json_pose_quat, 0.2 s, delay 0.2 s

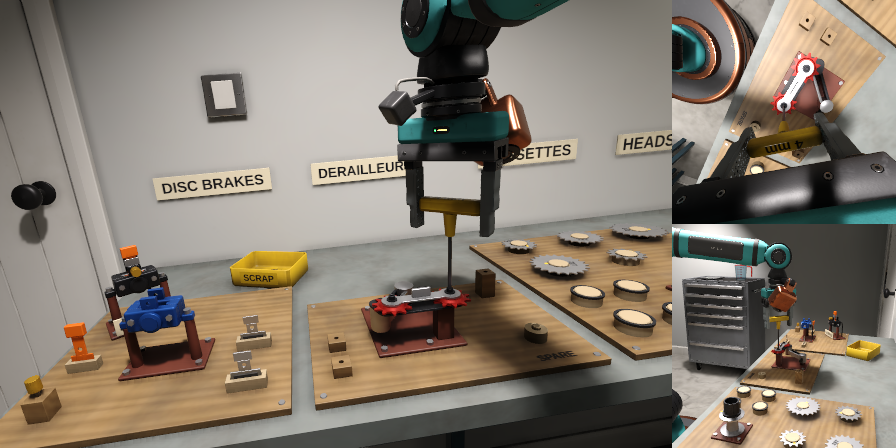R 514 -5 989, 0 0 -100, 88 47 0, 75. Camera 175 264 1108, 91 -33 -26, -36 -93 -8
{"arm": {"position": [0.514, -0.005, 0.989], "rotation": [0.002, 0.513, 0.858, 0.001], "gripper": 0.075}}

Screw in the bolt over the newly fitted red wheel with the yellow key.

{"arm": {"position": [0.515, -0.004, 0.987], "rotation": [0.002, 0.886, 0.464, -0.003], "gripper": 0.065}}
